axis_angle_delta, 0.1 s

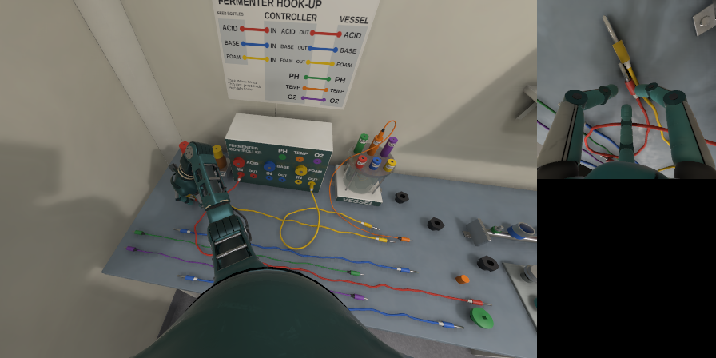R 523 270 29, 0 0 -100, 28 -96 0, 30, tips 0 -24 153, 20 12 153, -20 12 153. Base. Camera 105 -1 695, 61 -1 -79, -1 -100 0

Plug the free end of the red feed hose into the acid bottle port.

position: -0.3 0.1 -0.9; rotation: -0.23 -0.97 0.02 0.1; gripper: 3.0; thumb: 0.0 0.0 0.0; index: 0.0 0.0 0.0; middle: 0.1 0.0 0.0
base: 0.0 0.0 0.0
